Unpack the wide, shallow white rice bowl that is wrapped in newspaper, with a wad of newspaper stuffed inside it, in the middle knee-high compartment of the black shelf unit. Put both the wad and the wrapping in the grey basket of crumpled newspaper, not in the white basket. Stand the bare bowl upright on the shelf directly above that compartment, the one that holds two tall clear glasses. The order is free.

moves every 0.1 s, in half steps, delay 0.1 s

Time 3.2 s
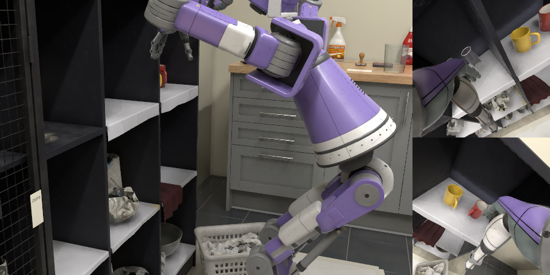C516 R503530725500600500405500532096t515488623i521606624m504606625r487607622e598502724 L475542637500600500595500468096t515512623i521394624m504394625r487393622e477503557

hold
R500504500 L500504500e497510502
R500514500e498512501 L500514500e490534506
R498526501e498526501 L500528500e484556511
R498538501e497540502 L498538501e483572514
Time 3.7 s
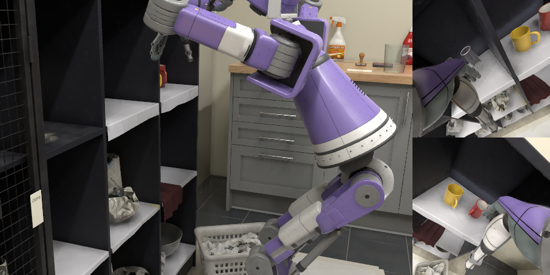C516 R502532725500600500405500532096t515488623i521606624m504606625r487607622e598505725 L475545637500600500595500468096t515512623i521394624m504394625r487393622e475509558

R500548500e496550505 L498546501e481578515
R500558500499500498500e498556508 L500556500499500498500e481582515
R500552500e497552506 L500552500e485572511
R498548501e496552505 L498550501e488568511
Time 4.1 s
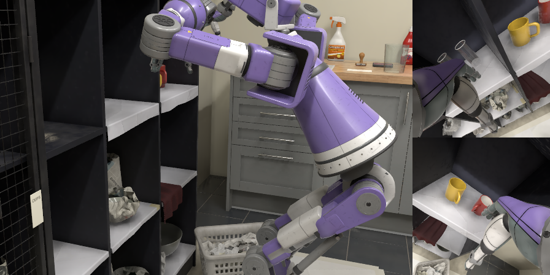C516 R502542725501600500405501532096t515488623i521606624m504606625r487607622e597513726 L475554637501600500595499468096t515512623i521394624m504394625r487393622e472522560

R500544500e496554505 L500546500e488564511
R500544500e496554505 L500548500e488562511
R500548500e497556506 L497554502499500498500e489562509
R500546500e496554505 L494556501498500497500e490558506
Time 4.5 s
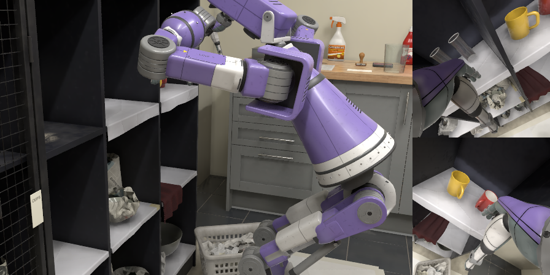C516 R502553725501600500405501532096t515488623i521606624m504606625r487607622e596527727 L475566637501600499595499468096t515512623i521394624m504394625r487393622e469539562

R498542501e496552505 L492554502498500497500e489554504
R500544500e494556506 L490558503500500496500e489556504
R500548500e495560507 L490566503499500494500e489562504
R500542500e494554506 L490558503e489554504
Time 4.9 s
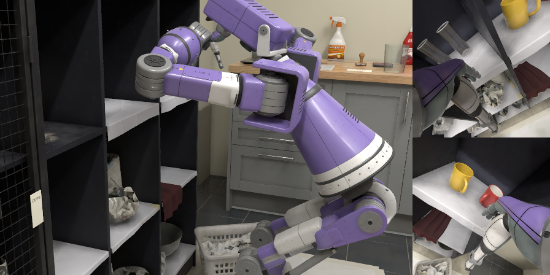C516 R502561725501600500405501532096t515488623i521606624m504606625r487607622e595536728 L473577638504600499595496468096t515512623i521394624m504394625r487393622e467547563

R500542500e494554506 L490558503498500497500e489554504
R502538499e494554506 L492556502498500497500e489554504
R500540500e492556507 L492558502498500497500e489556504
R500536500e494554506 L493554504500500496500e489552504
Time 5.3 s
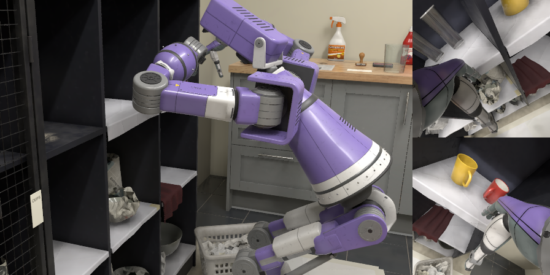C516 R502571725501600500405501532096t515488623i521606624m504606625r487607622e594550730 L471590638507600497594492468096t515512623i521394624m504394625r487393622e464562564

R502528499e493548504 L493546504500500496500e488546507
R502514499501500502500e496530500 L494526501e491530505
R502504499
L497504502499500498500
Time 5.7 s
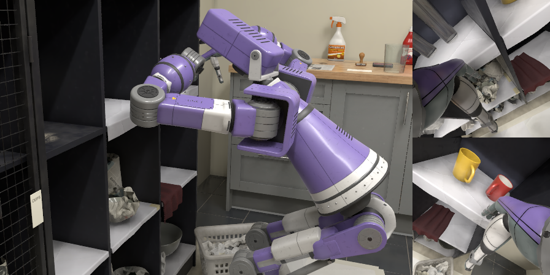C516 R503574725500600500405500532096t515488623i521606624m504606625r487607622e593557730 L471596638508600497594491468096t515512623i521394624m504396626r487393622e462568565

Lm500496499
hold
Lm500496499
R498512488497496499500t500504501i500496501m500496500r500496500 L502504487498500492500t500496501i500504501m500502499r500504500e501496486
R496538456488484500500t500507502m500498500 L519508455494500481500t500494502m500500499e506476453
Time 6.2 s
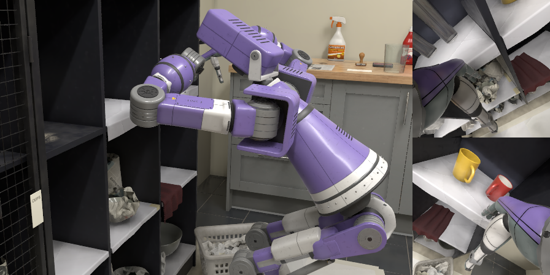C516 R503574725500600500405500532096t515488623i521606624m504606625r487607622e593557730 L471596638508600497594491468096t515512623i521394624m504395626r487393622e462568565

R497564429480474502500t500501500m500499500r500499500 L524516425491502475500t500482504i500510503m500507500r500506500e511466414
R498572419479470503500t500503500i500496500m500495500r500496500 L508532408494504481500t500472503i500516503m500510500r500505500e520480393
R496576415477468504500t500505500i500494500m500490500r500495500 L489546403497504486500t500499499i500504500m500504500r500503500e525512381
R494574414476468502500t500506500m500495500r500495500 L477552401499504489500t500507497i500498498m500505500r500505500e532536381
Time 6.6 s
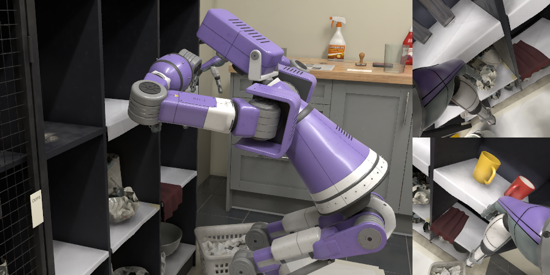C516 R502585712500599489401501517095t515492624i521601625m504603625r487603622e591570733 L474600625521598493592478468078t515496627i521405627m504401625r488399622e465564550

R494572416476468502500t500506500i500495500m500495500r500493500 L476552403498504492500t500512497i500494497m500505500r500505500e541540388
R496574415478468501500t500505500i500495500m500495500r500495500 L475554402498504492500t500501499i500501499m500505500r500505500
R490572416480472502500t500506500i500495500m500495500r500495500 L474554404498502492500t500495500i500505500m500505500r500505500
R480570415482476501500t500506500i500495500m500495500r500495500e475528500 L472554404499502494500t500494500i500506500m500504500r500505500
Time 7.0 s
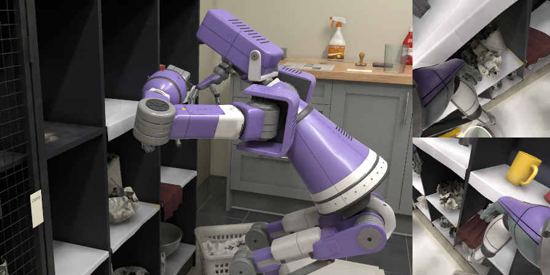C516 R501600694502596473400500494080t515500624i521593625m504595625r488595622e587586733 L470610605527596491590472465080t515501624i521405625m504407625r488405622e473571526

R469564416488484502500t500505500i500496500m500495500r500495500e448556497 L472554405t500495500i500505500m500505500r500505500
R458558416t500507500i500496500m500498500r500495500e419586490 L473554405t500495500i500505500m500504500r500505500
R451556415t500501500i500499500m500499500r500499500 L473554407497500499500t500493500i500504500m500502500r500506500
R447552413m500498500r500499500 L473554405t500499500i500502500m500501500r500501500
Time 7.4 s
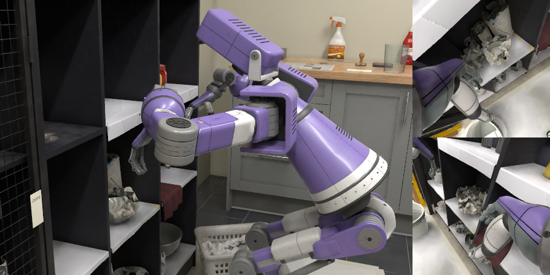C516 R496614676505594465402499482067t515506624i521588625m504589625r488589622e577598732 L464621585529595491588469465068t515495624i521411625m504412625r488411622e488577507

R446552416500500500500t500498500m500498500 L472554405t500496500i500505500m500505500r500505500
R442552416r500499500 L472556404t500493500i500505500m500503500
R437550423502504503500 L477546421t500499500i500501500m500501500r500501500
R430548432508510507500 L486524455t500497500i500502500m500501500r500501500
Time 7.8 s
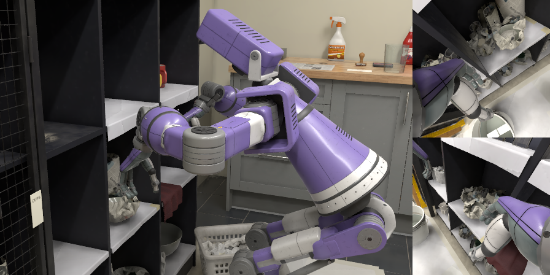C516 R483626656506594465402499481066t515506624i521588625m504587625r488588622e552617722 L458634563530595490588468465056t515488624i521417625m504416625r488417622e506577495

R420546439515518510500 Lt500501500i500501500m500502500
R412540453518524513500
R404538460519528514500 L501500502
R402538463522530515500
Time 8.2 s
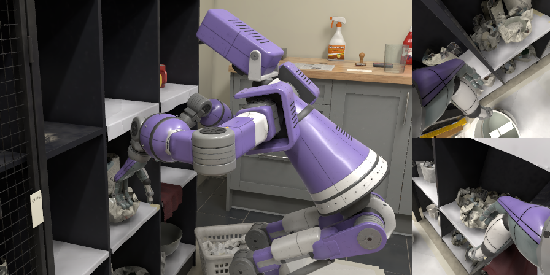C516 R468634646497596473401495492066t515506624i521588625m504587625r488588622e539623711 L457636560530595490588468465055t515488624i521418625m504418625r488417622e508577495

R402540463523530517500
R400538464523530517500
R400540464523530517500
R400540464523530517500e440496412
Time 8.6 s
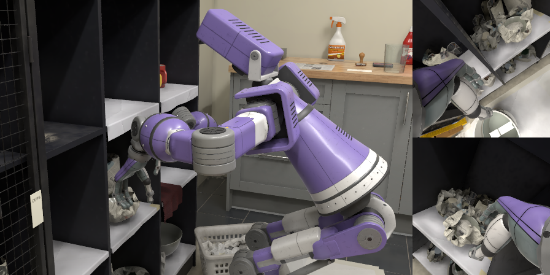C516 R447642638483598490402484510066t515506624i521588625m504587625r488588622e524627694 L457636560530595489588469465055t515488624i521418625m504418625r488417622e508577495

R417534471519526514500e451490424
R451518486
R484508500504506503500
hold
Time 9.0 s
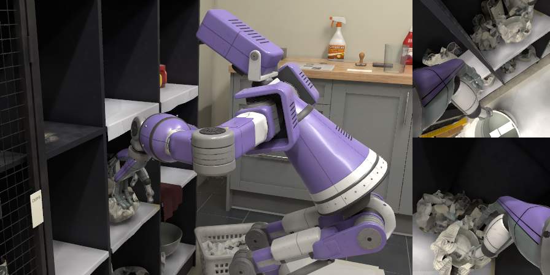C516 R431647632474596506406473523066t515506624i521588625m504587625r488588622e514626679 L457636560530595489588469465055t515488624i521418625m504418625r488417622e508577495

hold
hold
hold
R499502503
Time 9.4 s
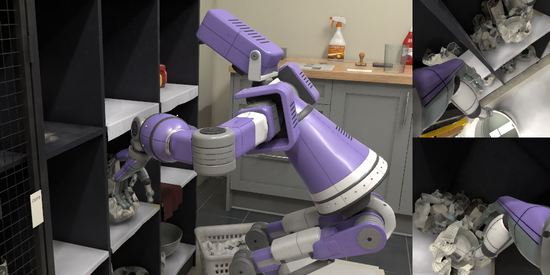C516 R430648632474596507407473524066t515506624i521588625m504587625r488588622e514626679 L457636560530595490588469465055t515488624i521418625m504418625r488417622e508577495

R499502503
hold
R499500503
hold
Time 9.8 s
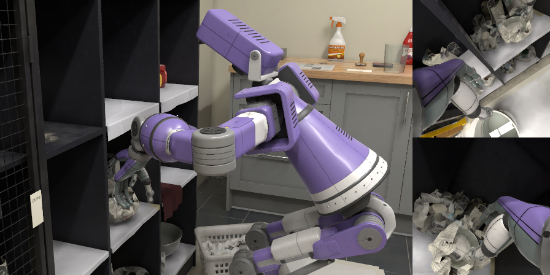C516 R430648633474596507407473524066t515506624i521588625m504587625r488588622e515626679 L457636560530595490588469465055t515488624i521418625m504418625r488417622e508577495

R498502501
R488524502497502495500
R474554503495506487500
R470570503495506482500
R476570502496506484500
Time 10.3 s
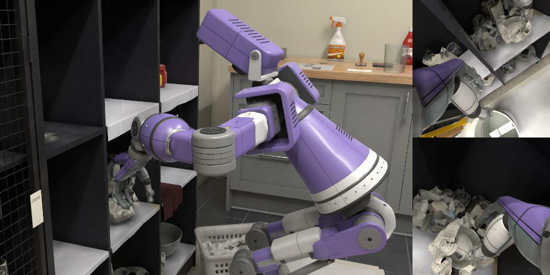C516 R428653633479598506406478526066t515506624i521588625m504587625r488588622e514626677 L457636560530595489588469465055t515488624i521418625m504418625r488417622e508577495

R486562503
R492554502
R496554500500500500500e506508494
R497550499t500502500i500498500m500498500r500498500
